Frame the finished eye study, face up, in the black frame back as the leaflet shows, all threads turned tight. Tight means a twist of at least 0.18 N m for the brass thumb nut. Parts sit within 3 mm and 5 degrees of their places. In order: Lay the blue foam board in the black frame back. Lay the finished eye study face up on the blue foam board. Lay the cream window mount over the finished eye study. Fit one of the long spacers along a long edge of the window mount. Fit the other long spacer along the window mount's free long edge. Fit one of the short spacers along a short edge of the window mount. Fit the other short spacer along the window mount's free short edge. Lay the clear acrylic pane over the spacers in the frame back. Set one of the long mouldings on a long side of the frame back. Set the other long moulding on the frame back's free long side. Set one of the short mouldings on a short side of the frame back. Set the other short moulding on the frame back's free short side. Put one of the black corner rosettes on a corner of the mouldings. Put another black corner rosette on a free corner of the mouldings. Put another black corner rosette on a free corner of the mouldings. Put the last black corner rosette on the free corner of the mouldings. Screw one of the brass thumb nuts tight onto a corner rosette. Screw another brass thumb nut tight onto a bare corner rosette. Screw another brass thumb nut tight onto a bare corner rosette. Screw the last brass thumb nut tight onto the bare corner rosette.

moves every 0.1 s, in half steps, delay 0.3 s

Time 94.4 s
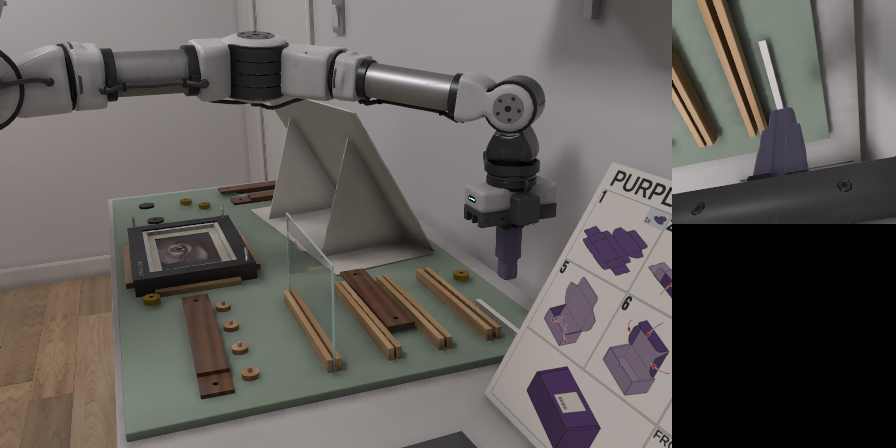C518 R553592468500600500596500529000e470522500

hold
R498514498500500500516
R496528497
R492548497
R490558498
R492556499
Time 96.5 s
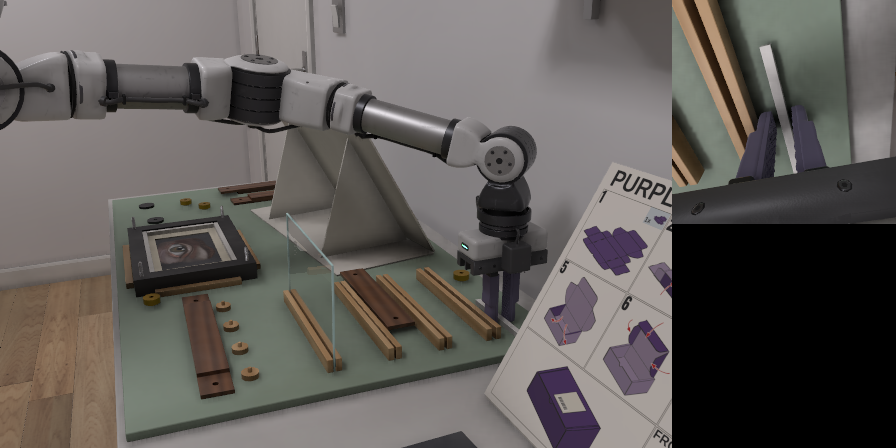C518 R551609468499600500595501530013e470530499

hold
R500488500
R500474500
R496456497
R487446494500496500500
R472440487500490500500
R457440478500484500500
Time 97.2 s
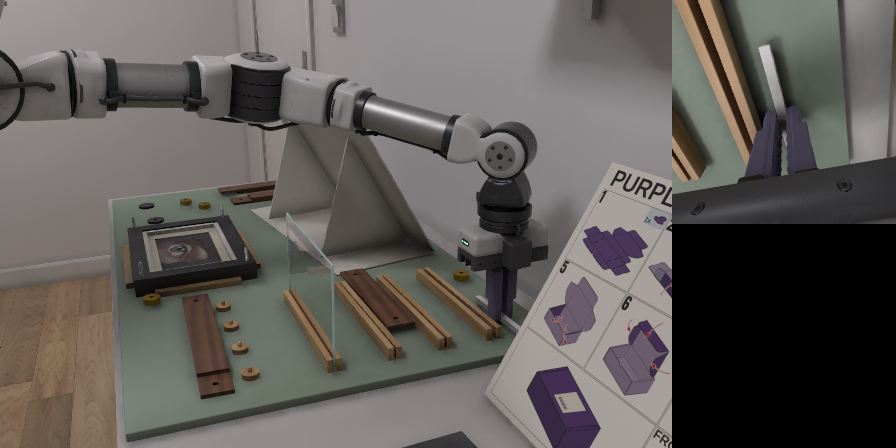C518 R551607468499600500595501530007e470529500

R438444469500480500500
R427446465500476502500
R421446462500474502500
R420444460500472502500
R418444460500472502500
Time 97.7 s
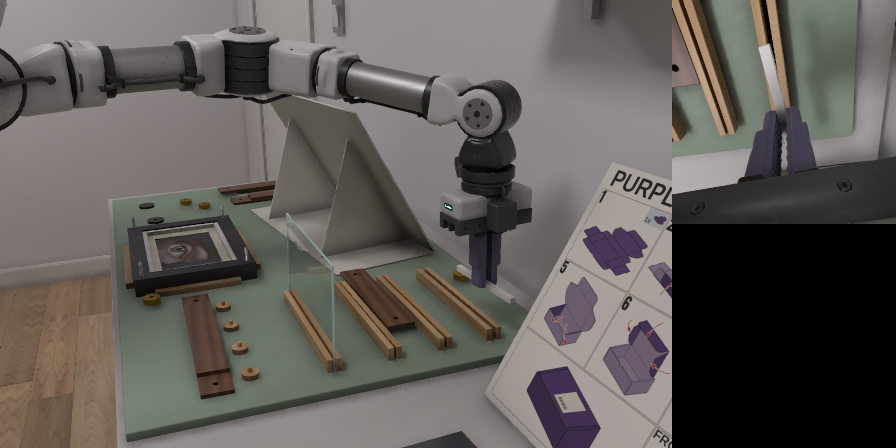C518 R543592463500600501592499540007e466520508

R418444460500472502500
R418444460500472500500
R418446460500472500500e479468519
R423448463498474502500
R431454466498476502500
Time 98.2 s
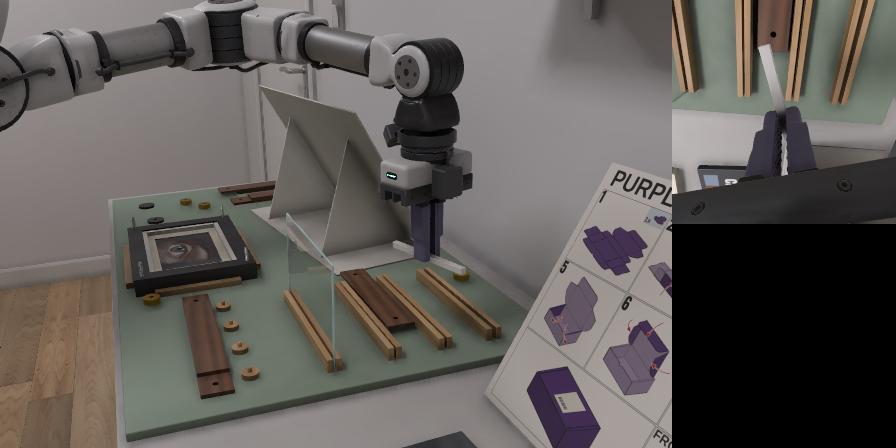C518 R522578453500600501580499560007e459509516

R450464473500482502500
R467476482500488502500
R485490491
R494498497500498500500
R500500500
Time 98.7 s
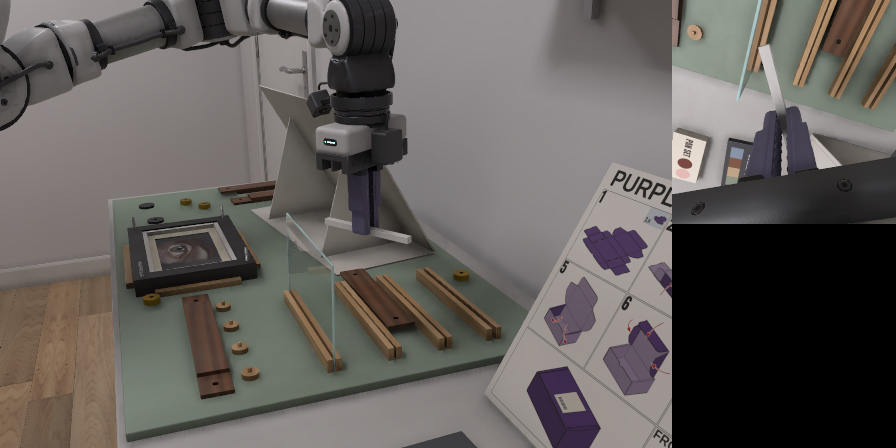C518 R504566445500600500565499576007e454501519

hold
hold
B498504505
B495510513
B491518523
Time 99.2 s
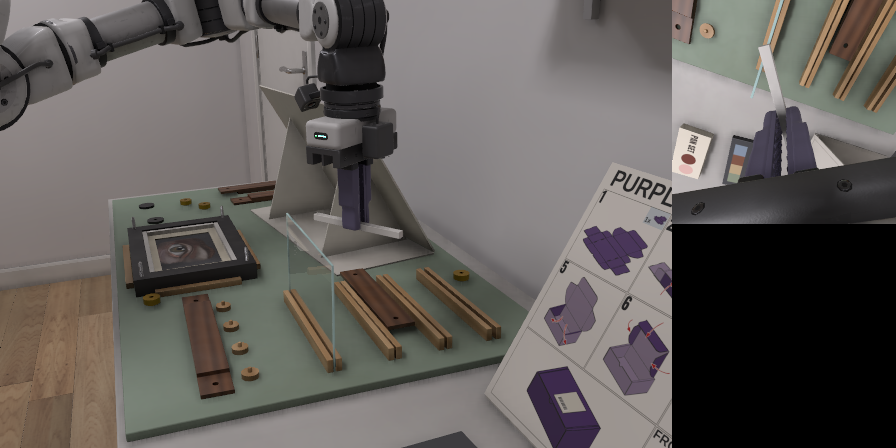C518 R502564444500600500563500578007e454500519

B488525532
B485532540
B483536545
B481539549
B480540552
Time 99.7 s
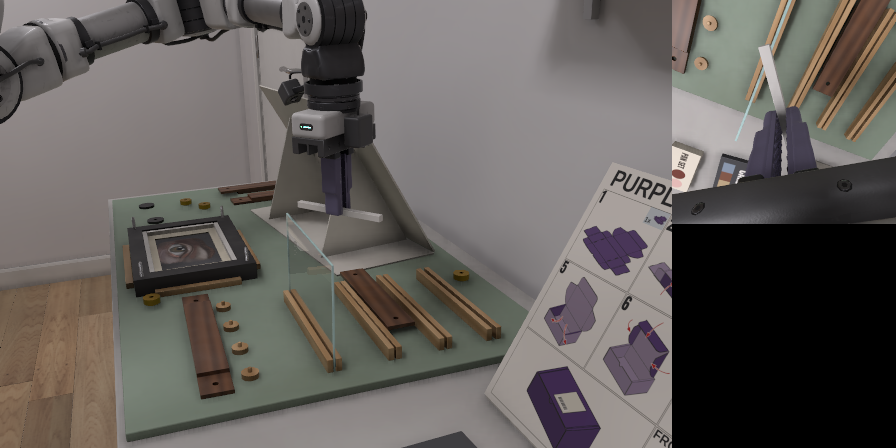C518 R496564462500600501557500582007e445500531

B479541553
B480540552
B482537548
B484533543
B486528536
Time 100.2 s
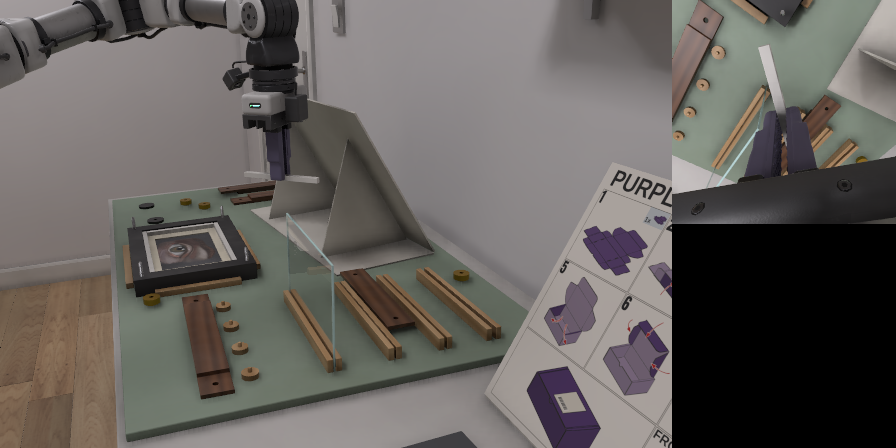C518 R473564507500600500542500591007e412500565

B490522528
B493514518
B497507509
hold
hold
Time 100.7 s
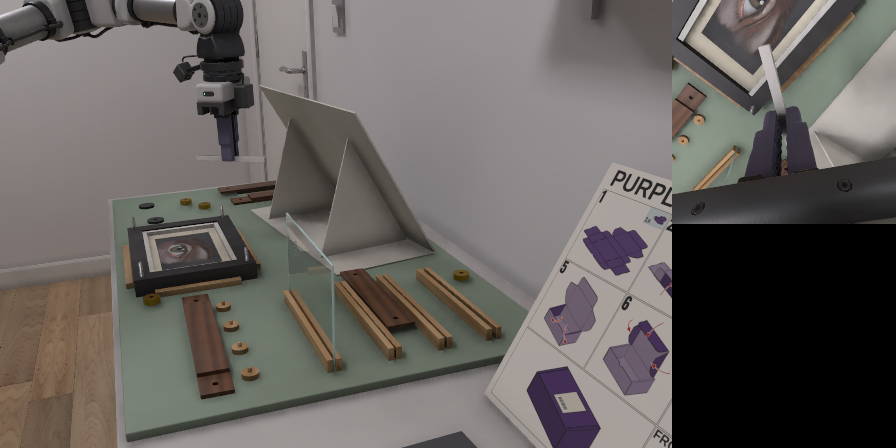C518 R451564537500600500529500596007e380500588

hold
hold
hold
R495510493500498500500
R488522486500494500500
R476540472500490500500
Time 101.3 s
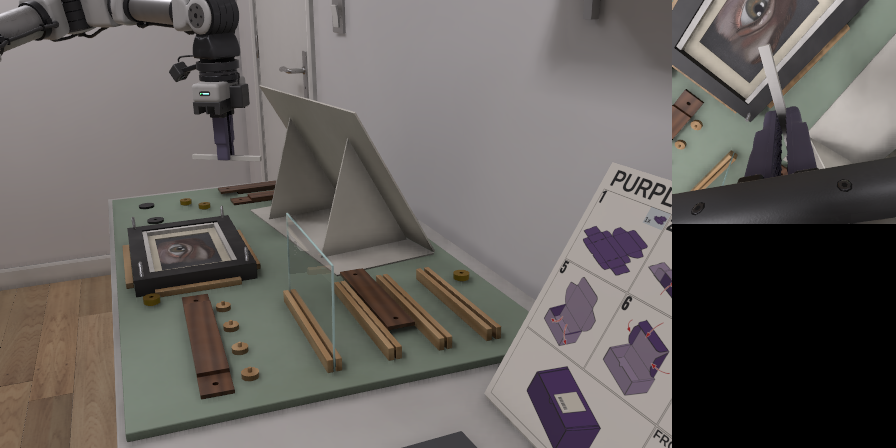C518 R450564539500600500528500596007e377500590

R468556460500484500500
R460570451500482500500
R458574446498480500500
R458572448498480500500
R463566453500482500500
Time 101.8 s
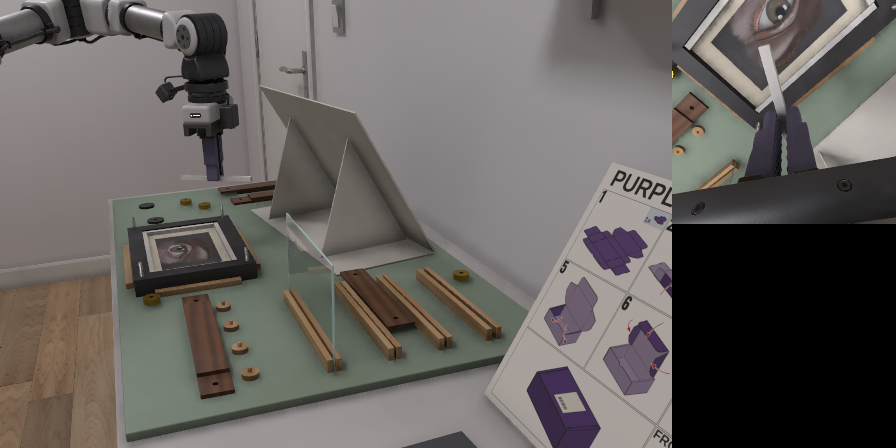C518 R445573532500600501520499598007e377502590

R472548465500488500500
R482530477500492500500
R491514490
hold
hold
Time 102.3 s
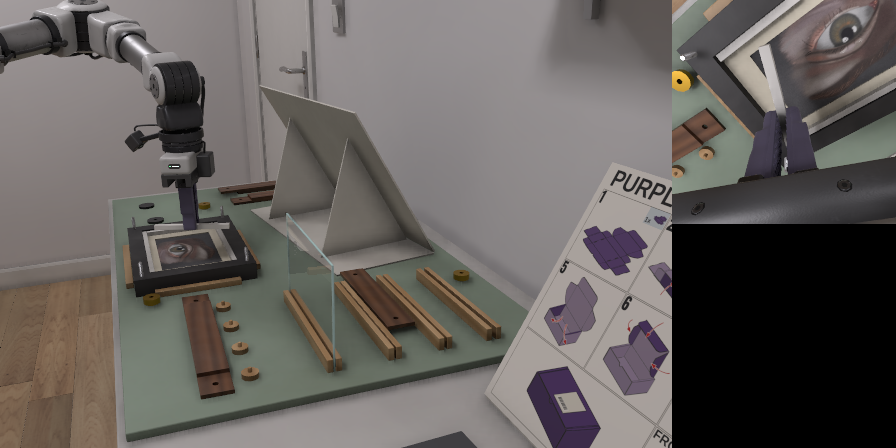C518 R435589521500600500506500600007e381509589

hold
R500510500
R500524500
R502540498498500500500
R502548498
R500546500
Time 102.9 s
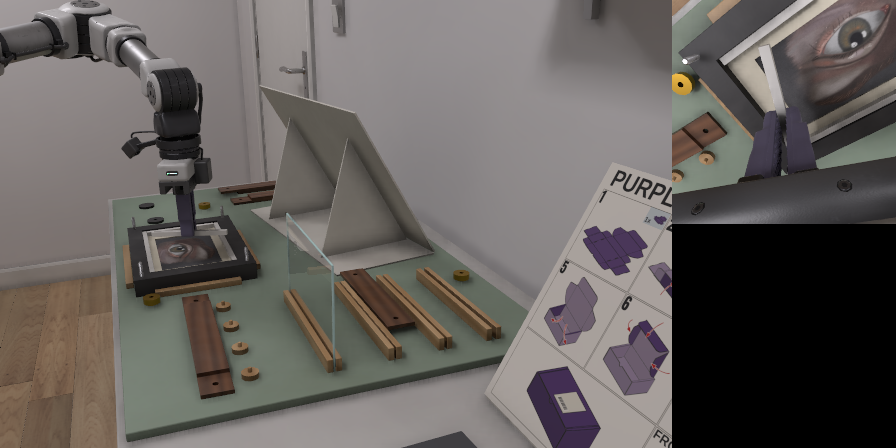C518 R435592520500600500505500600007e382510589

R500536500500500498500
R500526500
R500520500
R502512500
hold
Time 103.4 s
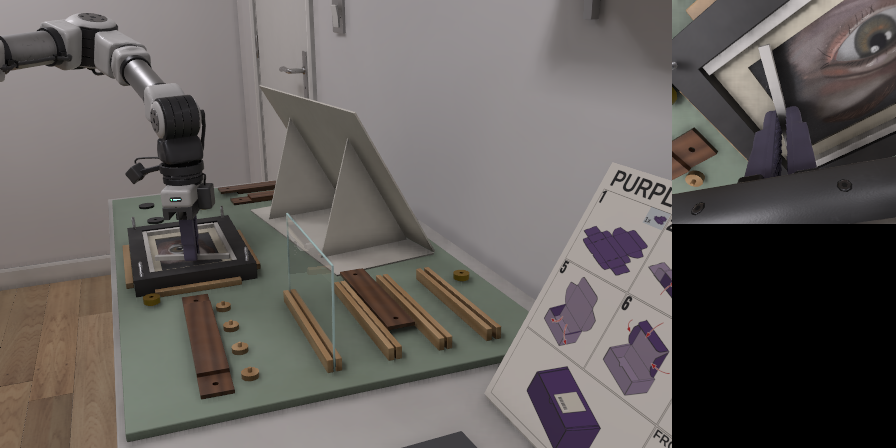C518 R435602520501600500505500600007e384516589

hold
hold
hold
R500500500500500500510
R500500500500500500509
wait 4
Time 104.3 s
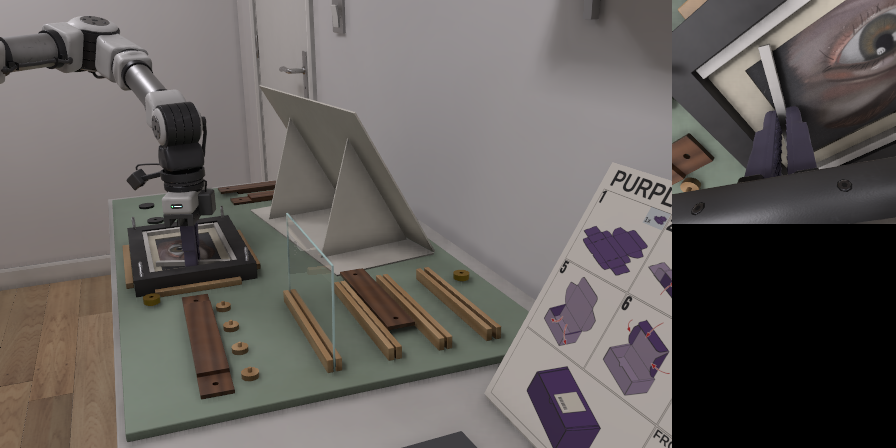C518 R435604520500600500505500600007e384517588

R500494500
R500482500
R497480506500492500500
R496488513500480500500
R492496521500470500500
R492500523500468500500
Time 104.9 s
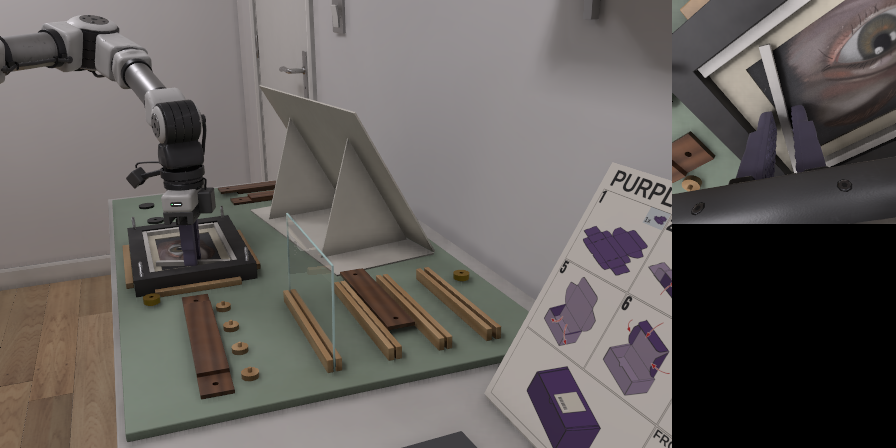C518 R435603520500600500505500600016e384516589

R492500523500468500500
R492500523500468502500
R495506519500474502500e482512509
R496516511
R501520496500496500500
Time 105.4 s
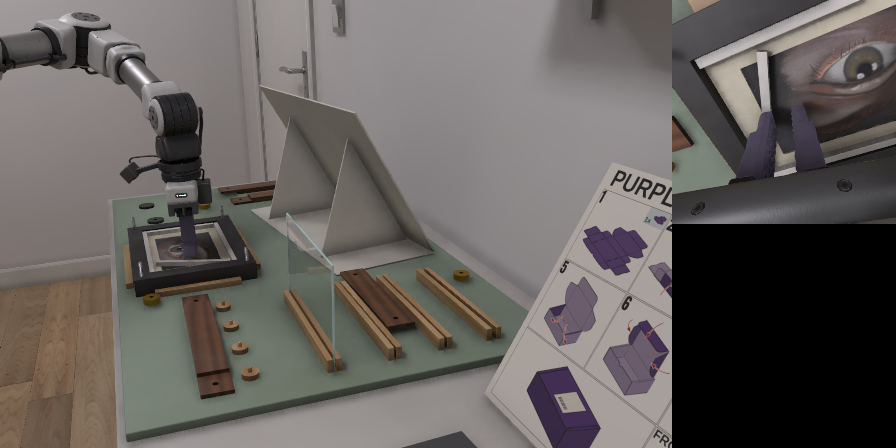C518 R434601524501600500481500598016e379516591

R508512479
R512502466
R513500462
R510500467
R508500477
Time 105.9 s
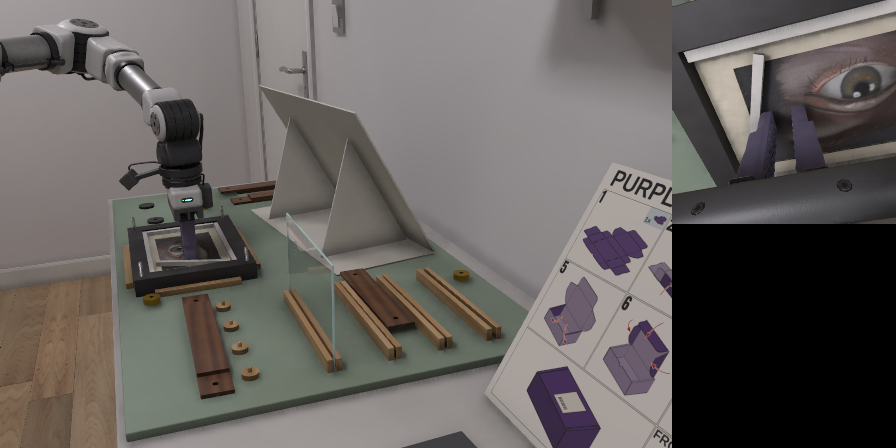C518 R433604525500600499470501595016e378519591

R504500487
hold
R500500498
hold
hold
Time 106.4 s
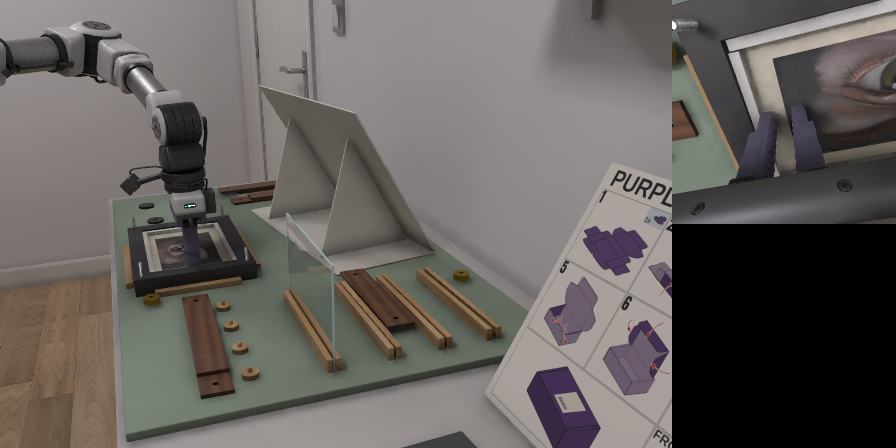C518 R436604518500600500470500595015e385520588

R497494506
R496486511
R498470510500502500500
R502454498500506500514
R513450486500514500500
R520456475500522500500
R531464463500530500500
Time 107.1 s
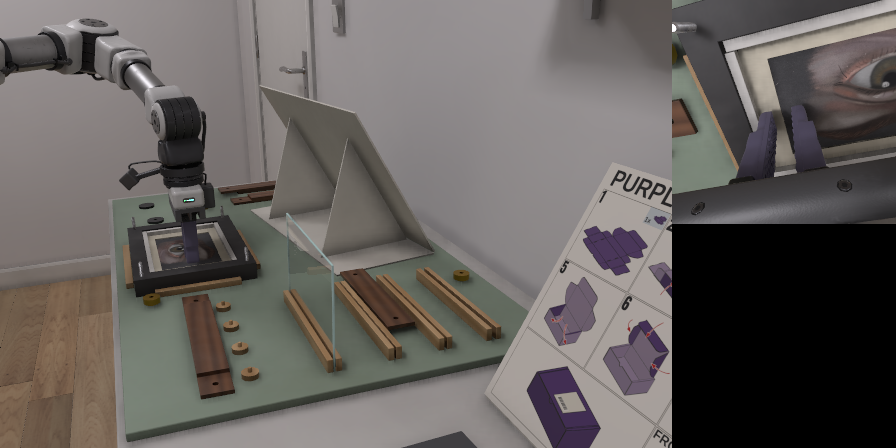C518 R435601520500600500470500595016e383518589

R534468453500534500500
R537472449500538500500
R539472450500540500500
R539472452500540500500
R539472450500538500500
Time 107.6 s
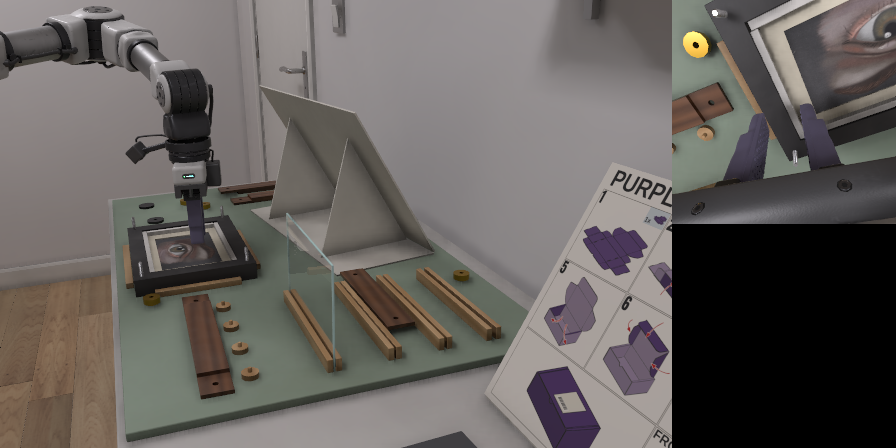C518 R441590513500600500491500600030e390512584

R539474450500538502500
R539474450500538502500
R539472450498538500500
R539472450498538500500
R539472452500540500500
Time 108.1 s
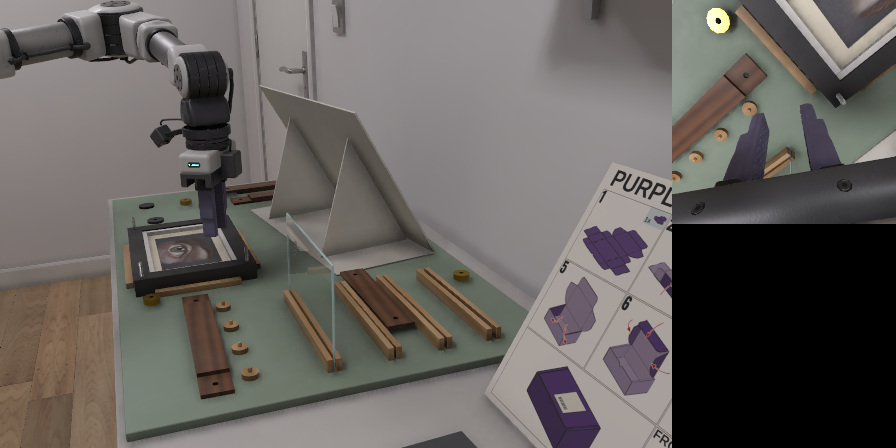C518 R451583500499600500525500597030e403510574

R537472449500540500500
R537474449498538500500
R539474452498538500500
R539472452498538500500
R539472450500540500500
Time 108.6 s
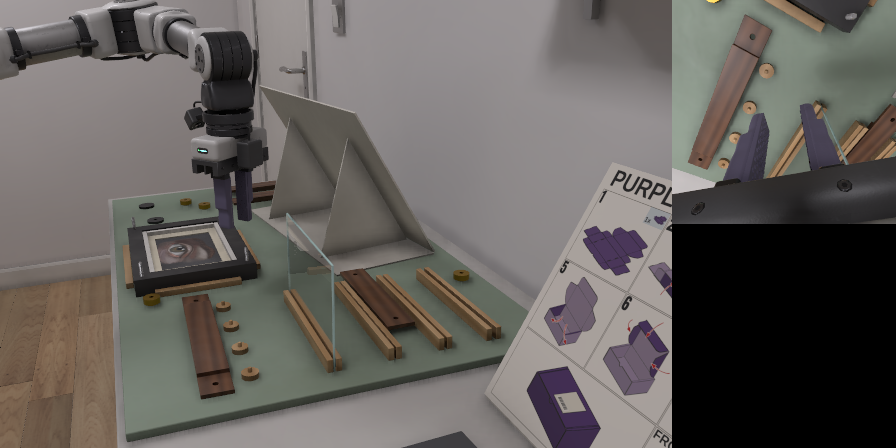C518 R461576487498600500557501582030e413509562

R539472450500540500500
R539472450498538500500
R537472449498538500500
R537474451498538498500
R531478459500532498500
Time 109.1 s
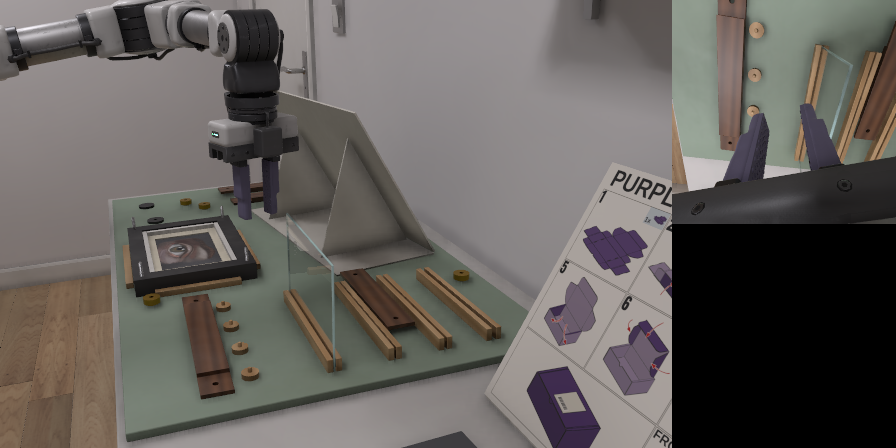C518 R471569474497600500582502558030e421508548

R523484470500524500500
R513492484
R505498497500504500500
R500500500
hold
